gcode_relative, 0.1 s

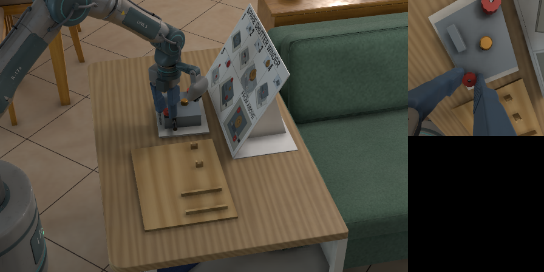R 546 360 63, 0 -1 -100, 75 -66 1, 26. Base. Camera 442 -1268 1239, 10 78 -61, 99 -13 -2

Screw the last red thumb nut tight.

G91 G1 X0.0 Y0.0 Z0.0 A0.0 B0.0 C0.0 S42.2
